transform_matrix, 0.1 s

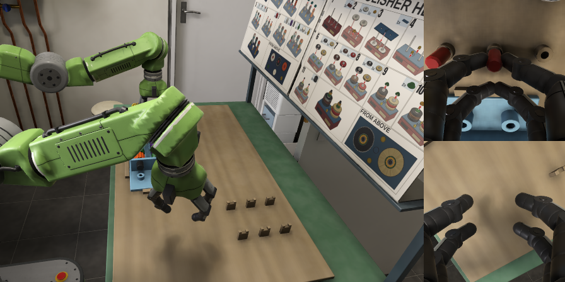R 551 -271 141, 17 30 -94, 87 -49 0, 44, tips 18 -30 146, 18 30 147, -18 30 146, -18 -30 147. L 533 262 45, 0 0 -100, 100 -1 0, 10, tips 19 13 146, 18 -14 146, -18 -4 146, -18 6 146. Base. Camera 460 -701 582, 25 80 -54, 97 -24 9
right matrix: 0.464 0.869 0.171 0.551 0.817 -0.494 0.298 -0.271 0.343 0.002 -0.939 0.141; gripper: 0.044; thumb: 0.018 -0.030 0.146; index: 0.018 0.030 0.147; middle: -0.018 0.030 0.146; ring: -0.018 -0.030 0.147
left matrix: 0.006 1.000 -0.003 0.533 1.000 -0.006 0.000 0.262 0.000 -0.003 -1.000 0.045; gripper: 0.010; thumb: 0.019 0.013 0.146; index: 0.018 -0.014 0.146; middle: -0.018 -0.004 0.146; ring: -0.018 0.006 0.146
base: 0.000 0.000 0.000

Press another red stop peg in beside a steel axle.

right matrix: 0.464 0.869 0.171 0.551 0.817 -0.494 0.298 -0.271 0.343 0.001 -0.939 0.141; ring: -0.018 -0.029 0.147
left matrix: 0.006 1.000 -0.002 0.534 1.000 -0.006 0.000 0.262 0.000 -0.002 -1.000 0.045; gripper: 0.000; thumb: 0.019 0.001 0.140; index: 0.018 0.004 0.138; middle: -0.018 0.013 0.136; ring: -0.018 -0.010 0.137
